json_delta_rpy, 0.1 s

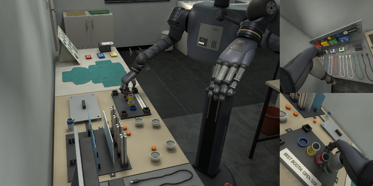R 252 -443 878, 0 0 -100, 97 -24 0, 41, tips 15 19 124, 24 75 125, 6 75 125, -10 40 65, -21 39 59. L 599 330 1325, 0 0 -100, -100 0 0, 96, tips 15 12 123, 21 -106 124, 4 -106 125, -13 -107 122, -28 -104 102. Base. Camera 1203 595 1638, -63 -62 -48, -70 71 1

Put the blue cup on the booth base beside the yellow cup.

{"right": {"position": {"x": 4.7, "y": 0.1, "z": 11.8}, "rotation": {"roll": 0.0, "pitch": 0.0, "yaw": -0.3}, "grip": 0.45}}
